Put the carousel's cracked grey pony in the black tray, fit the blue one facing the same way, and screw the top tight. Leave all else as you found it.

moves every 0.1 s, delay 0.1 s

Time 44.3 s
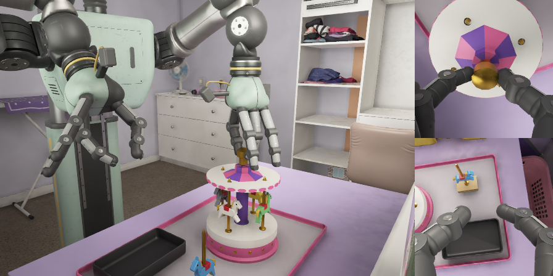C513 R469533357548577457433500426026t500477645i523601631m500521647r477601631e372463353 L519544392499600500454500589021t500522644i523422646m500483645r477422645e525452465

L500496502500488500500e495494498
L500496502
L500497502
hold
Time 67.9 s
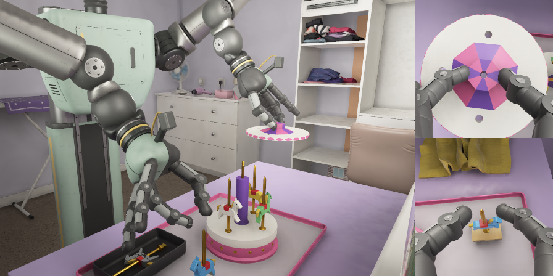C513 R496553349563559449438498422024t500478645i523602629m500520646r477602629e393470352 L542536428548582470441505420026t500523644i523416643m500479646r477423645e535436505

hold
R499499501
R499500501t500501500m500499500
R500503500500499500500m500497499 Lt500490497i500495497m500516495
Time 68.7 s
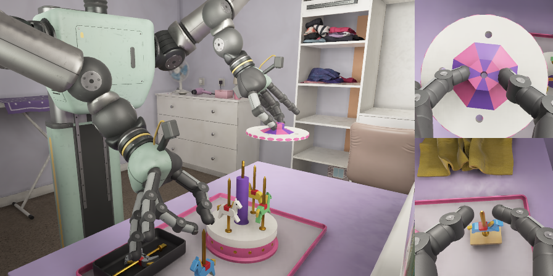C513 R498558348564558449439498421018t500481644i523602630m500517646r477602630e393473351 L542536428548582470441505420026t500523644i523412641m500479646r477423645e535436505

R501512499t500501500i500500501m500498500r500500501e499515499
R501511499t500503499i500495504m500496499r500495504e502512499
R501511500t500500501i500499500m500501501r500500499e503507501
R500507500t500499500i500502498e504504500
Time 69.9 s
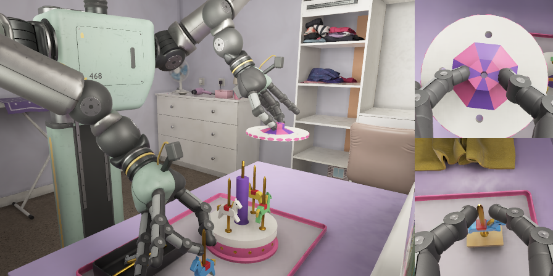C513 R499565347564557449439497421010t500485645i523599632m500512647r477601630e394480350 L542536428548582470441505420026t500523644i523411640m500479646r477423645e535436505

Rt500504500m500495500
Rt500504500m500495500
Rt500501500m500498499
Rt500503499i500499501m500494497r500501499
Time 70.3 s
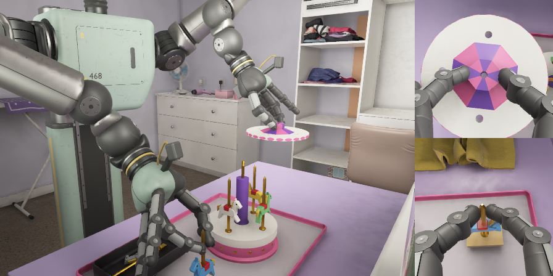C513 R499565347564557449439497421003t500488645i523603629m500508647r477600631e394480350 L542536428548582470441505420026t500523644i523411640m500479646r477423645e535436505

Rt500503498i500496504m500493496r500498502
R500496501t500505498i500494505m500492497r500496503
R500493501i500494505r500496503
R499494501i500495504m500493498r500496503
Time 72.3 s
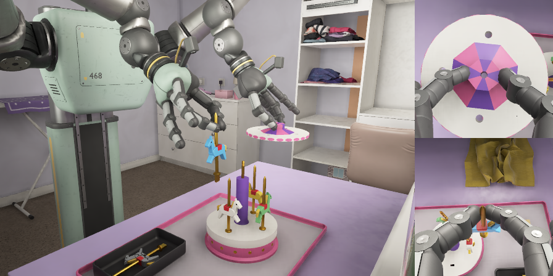C513 R505523377564557449440497420000t500489644i523578645m500507646r477579645e413450364 L542536428548582470441505420026t500523644i523411640m500479646r477423645e535436505

R505469534e510456541
R505478530e509469534
R504492524e512484524
R503506520e516491521
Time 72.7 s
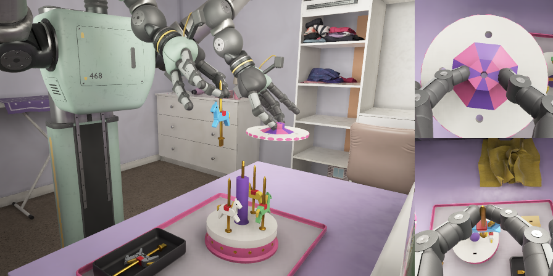C513 R507512391564558449439497421000t500489644i523578645m500507646r477579645e418430382 L542536428548582470441505420026t500523644i523411640m500479646r477423645e535436505

R502521516501499500500e521496522
R501534513e527507516
R500544510
R499549507500500501500
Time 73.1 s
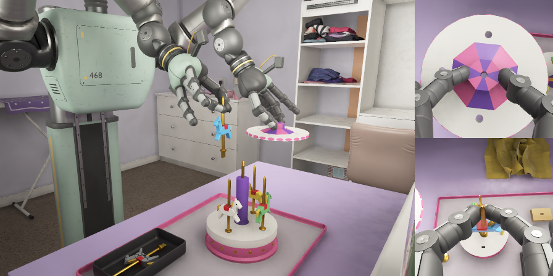C513 R508523397564558450440497420000t500489644i523578645m500507646r477579645e427428391 L542536428548582470441505420026t500523644i523411640m500479646r477423645e535436505

R499548506
R499543506
R499532505
R498520503
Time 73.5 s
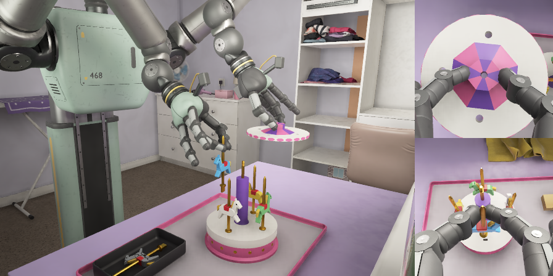C513 R509543399564559450440496420000t500489644i523578645m500507646r477579645e442440395 L543536428548582470441505420026t500523644i523411640m500479646r477423645e535436505

R498509501
hold
hold
hold
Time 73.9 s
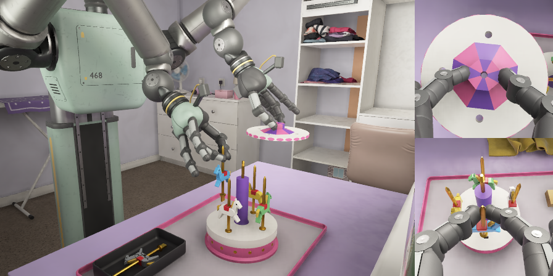C513 R509546400564558450440497420000t500489644i523578645m500507646r477579645e446445396 L542536428548582470441505420026t500523644i523411640m500479646r477423645e535436505

hold
R499506500499499500500
R499513499
R499513499499499501500
R498509499e504505502
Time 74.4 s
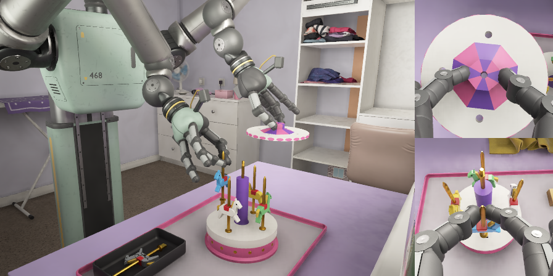C513 R509550399564558450441496419000t500489644i523578645m500507646r477579645e447447396 L542536428548582470441505420026t500523644i523411640m500479646r477423645e535436505

R498505500
hold
R498499501
hold
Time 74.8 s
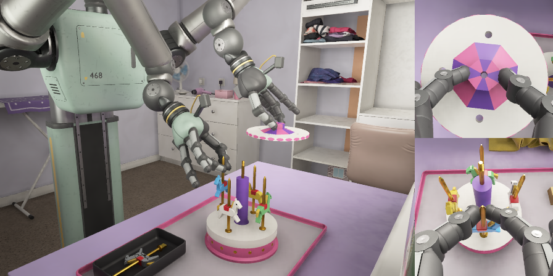C513 R509552399564558450441495419000t500489644i523578645m500507646r477579645e449448397 L542536428548582470441505420026t500523644i523411640m500479646r477423645e535436505

hold
R499500500
R498501500
R498503500
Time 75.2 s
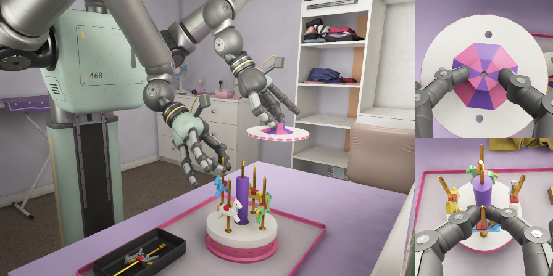C513 R509552399564558450441495419000t500489644i523578645m500507646r477579645e449448397 L542536428548582470441505420026t500523644i523411640m500479646r477423645e535436505

R498504501
R499506501500500499500
R499507500
R498509500
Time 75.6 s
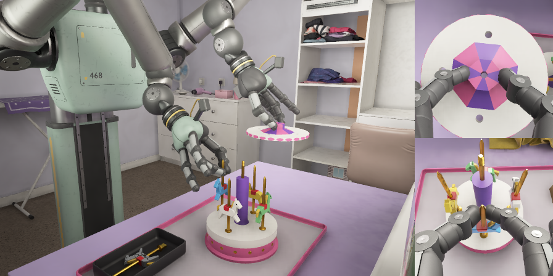C513 R509554399564558450441495419000t500489644i523578645m500507646r477579645e450450397 L542536428548582470441505420026t500523644i523411640m500479646r477423645e535436505

R497510500 Lm500517494
R499505500i500499500m500490495r500499500
hold
Rt500507497
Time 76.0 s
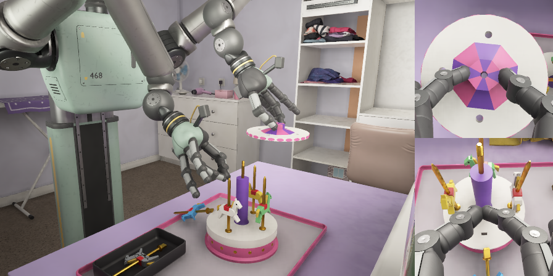C513 R509558399564558450441495419000t500491644i523577645m500504645r477578645e451453397 L543536428548582470441505420026t500523644i523411640m500479646r477423645e535436505

hold
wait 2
R498499499t500501500i500499501m500497499r500499500
Ri500505498m500498499r500505498
Rt500501499i500509496m500498499r500508496
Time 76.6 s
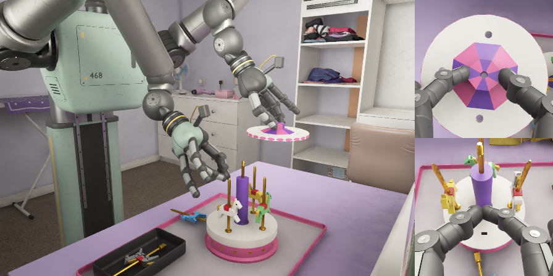C513 R509557399564558450441495419000t500491644i523577645m500504646r477577645e451453397 L542536428548582470441505420026t500523644i523411640m500479646r477423645e535436505

Rt500501499i500510495r500510495
Ri500508496r500508496
Ri500505497r500506497
R496499502505503497500t500501499i500504497m500499499r500504497
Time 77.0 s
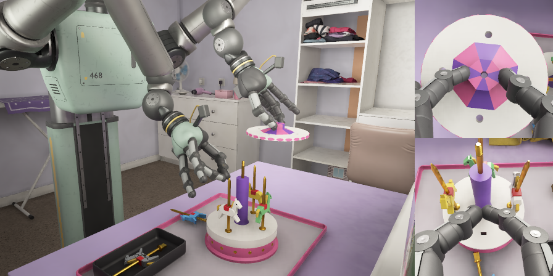C513 R509557399564558450441495419000t500490644i523587641m500504646r477587641e451453397 L542536428548582470441505420026t500523644i523411640m500479646r477423645e535436505

R491499505514510493500t500497500i500508495m500505500r500507495
R486501508523517488500t500492501i500511492m500511501r500511492
R482505510530523485500t500491501i500511492m500513501r500511492
R481508511534526483500t500493501i500508494m500509501r500508494
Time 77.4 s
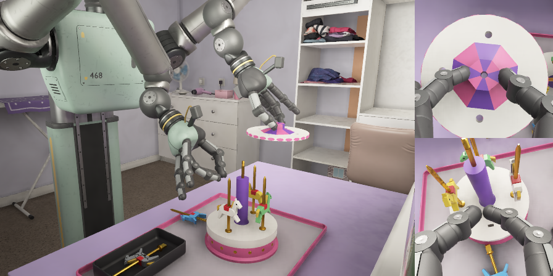C513 R506558401564561453431516429003t500487644i523595635m500508646r477595635e449454393 L542536428548582469441505420026t500523644i523411640m500479646r477423645e535436505

R481509511535528483500e490513477
R481509511535529485500e490514480
R481510512535530486500i500501499e489515479
R481510511534531487500r500502498
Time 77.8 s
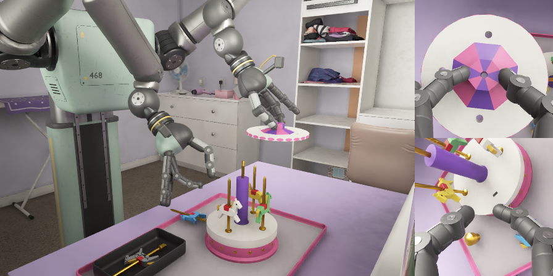C513 R498562406562568461422560481018t500481645i523601630m500517647r477601631e445459384 L542536428548582470441505420026t500523644i523411640m500479646r477423645e535436505

R482510511534531488500
R481510511534532489500
R481510511533533489500
R481510511533534491500
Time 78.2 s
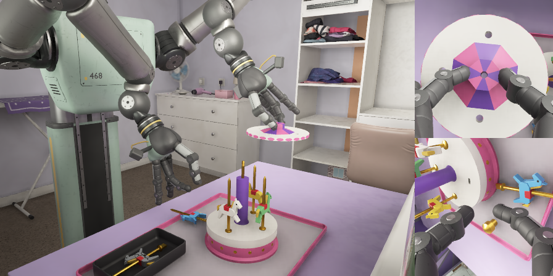C513 R490567411559575470441565548019t500481645i523601630m500517647r477601631e441467376 L542536428548582469441505420026t500523644i523411640m500479646r477423645e535436505

R481510511533534492500e485518482
R482510511532535493500e484517483
R482510511532535494500e484520483
R482510511531536495500e484520485
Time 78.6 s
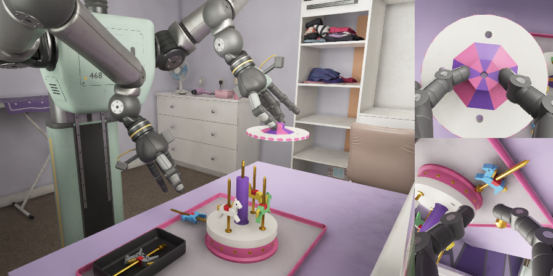C513 R483572416556580478486535593019t500481645i523601630m500517647r477601631e436475369 L542536428548582470441505420026t500523644i523411640m500479646r477423645e535436505

R482510510529534496500e484519485
R486508509523527498500
R490505506516519499500
R494502504509511500500
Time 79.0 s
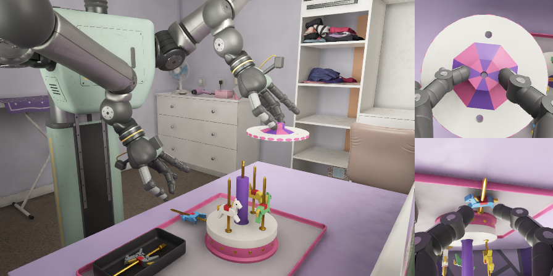C513 R476576420552584487534494594019t500481645i523601630m500517647r477601631e429482364 L542536428548582470441505420026t500523644i523411640m500479646r477423645e535436505

R497500502503504500500
hold
hold
R499499500500500500500
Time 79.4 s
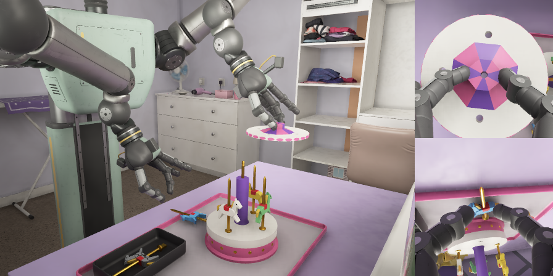C513 R475577421551585488543486589019t500481645i523601630m500517647r477601631e428484363 L542536428548582470441505420026t500523644i523411640m500479646r477423645e535436505

hold
hold
R503506499t500501500
R507512498
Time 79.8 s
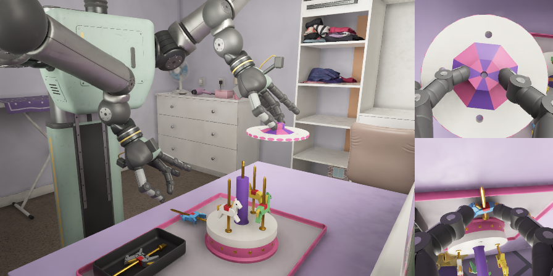C513 R475577421551585489543486589019t500481645i523601630m500517647r477601631e428484363 L542536428548582470441505420026t500523644i523411640m500479646r477423645e535436505

R509515497
R509515497500500499500 L499499500
R508515498
R507513498
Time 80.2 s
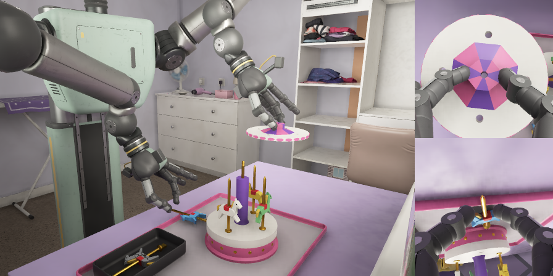C513 R479584419551585488543486589018t500481645i523601630m500517647r477601631e426490361 L542536428548582470441505420026t500523644i523411640m500479646r477423645e535436505

R505508498
R501502500
hold
Rt500498501
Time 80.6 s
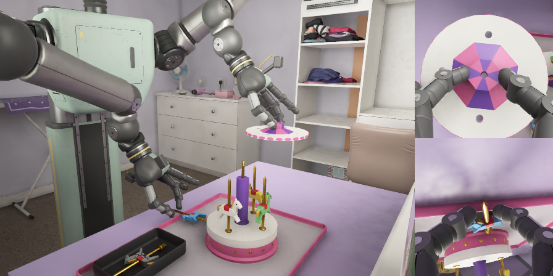C513 R480586419552585488543486589017t500483644i523601630m500517647r477601631e424494361 L542535428548582469441505420026t500523644i523411640m500479646r477423645e535436505

Rt500500501m500498500r500502498
R501502502t500501500i500501499m500495499r500501499
R501503503t500503499i500498502m500493497r500498501
R501504503t500504499i500496504m500494498r500496503
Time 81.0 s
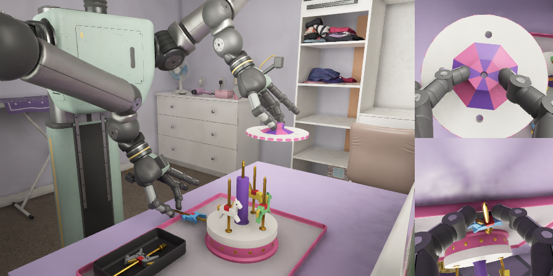C513 R480587419552585488543487589014t500483644i523601631m500514646r477600631e425494361 L542536428548582470441505420026t500523644i523411640m500479646r477423645e535436505

R501504504t500503500i500495504r500496503
Rt500502500
R500502502t500502500i500496503m500498500r500501499
Rt500502500i500496503r500502499
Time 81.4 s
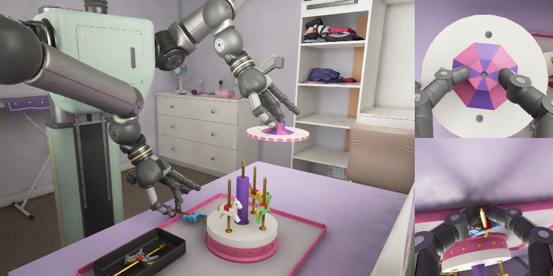C513 R481588420552585488543486589006t500486644i523596635m500510645r477592638e425495361 L543536428548582470441505420026t500523644i523411640m500479646r477423645e535436505

Ri500496503
hold
Ri500499500r500502498
Ri500501499
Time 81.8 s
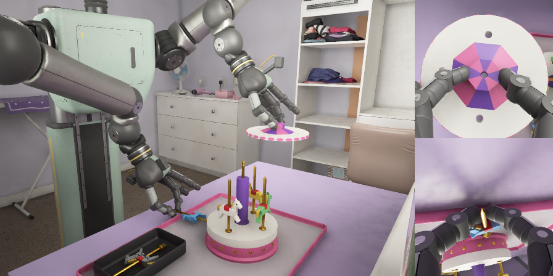C513 R481588420552585489543486589004t500487644i523592638m500509645r477594637e425495361 L542536428548582470441505420026t500523644i523411640m500479646r477423645e535436505

Ri500500499
Ri500499501r500498501
Rr500496502
Ri500499501r500498502
Ri500500499r500501499
Rt500499500m500501500r500503498 Lt500491497m500517493
R499498501i500501499e502495501
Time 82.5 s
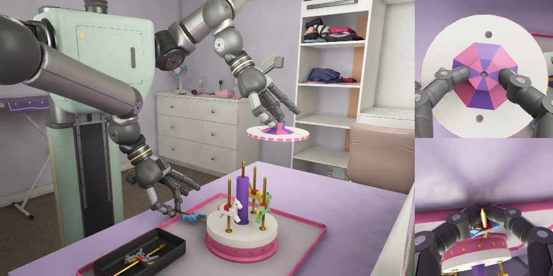C513 R481588420552585489543486589004t500487644i523590639m500509645r477592637e425495361 L542536428548582470441505420026t500523644i523411640m500479646r477423645e535436505

R498497501t500499501i500512491m500502501r500510492e502494501
Rt500501500i500508495m500498500r500505496e499499500
Ri500502499r500501500
Rt500501501i500504497m500500501r500504497
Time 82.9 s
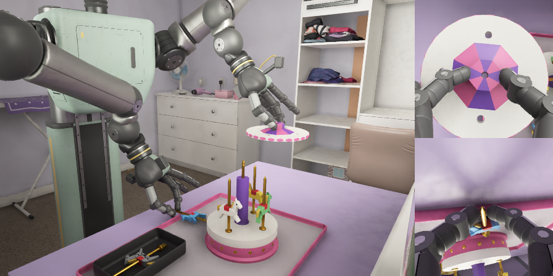C513 R480587420552585489543486589006t500486644i523599632m500510645r477599632e425494361 L542536428548582470441505420026t500524644i523411640m500480646r477423645e535436505

Rt500503501m500498501
hold
Rt500505500m500496500
Rt500502499m500497499
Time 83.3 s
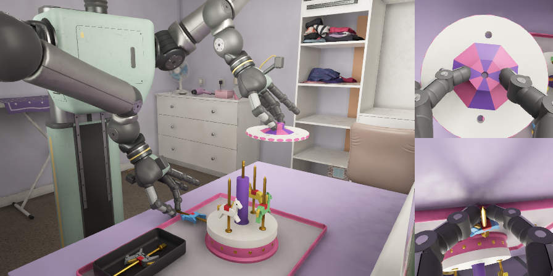C513 R480587420552585489543486589004t500488645i523602630m500509647r477602630e425494361 L542536428548582470441505420026t500524644i523411640m500480646r477423645e535436505

Rt500504498i500498502m500494497r500497502
Rt500503498i500495504m500493497r500495504
Rt500505498i500494505m500492497r500494505
Ri500494504r500494505
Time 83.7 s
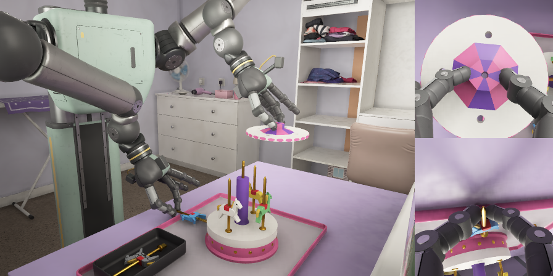C513 R480587420552585489543486589002t500489645i523600631m500509646r477599632e425494361 L542536428548582470441505420026t500524644i523411640m500480646r477423645e535436505

Ri500494504r500494505
Ri500494504r500494504
Ri500493504r500497502
R498497502t500508497i500494504m500489495r500498501
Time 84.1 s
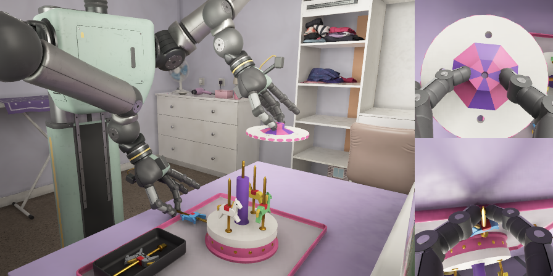C513 R480587420552585489543486589002t500489645i523593637m500508646r477593637e425494361 L542536428548582470441505420026t500524644i523411640m500480646r477423645e535436505

R497492502t500509496i500493504m500487494r500495503
R495486502i500494504m500486494r500494504
R494482503i500493504r500493504
R494478503i500493503r500494503
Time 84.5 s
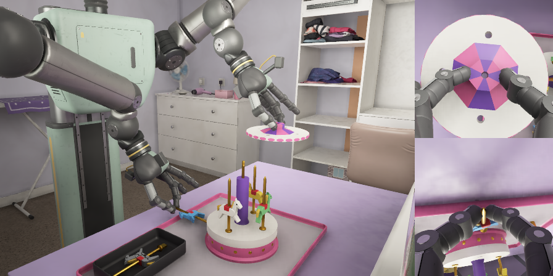C513 R479585420552585489543486589001t500490645i523585641m500508646r477588640e426492361 L542536428548582470441505420026t500524644i523411640m500480646r477423645e535436505

R494476504
R495475503i500497501r500496502
R495476503r500496502
R495480503e503479504
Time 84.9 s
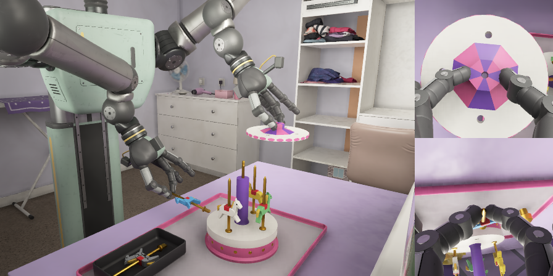C513 R477575421552585489543486589001t500490645i523578644m500508646r477582643e428483363 L542536428548582470441505420026t500524644i523411640m500480646r477423645e535436505

R496487502
R498492501
hold
Lt500489497m500515495
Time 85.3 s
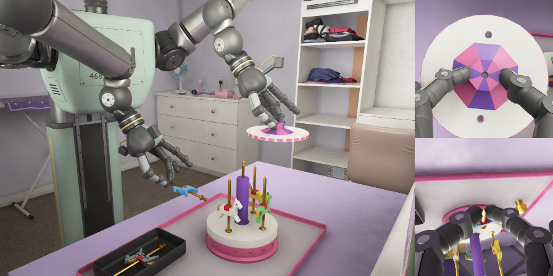C513 R476569422552585488543486589001t500490645i523578645m500508646r477579645e430477364 L542536428548582470441505420026t500524644i523411640m500480646r477423645e535436505

hold
hold
R497498494495495501500
R495496485490489502500
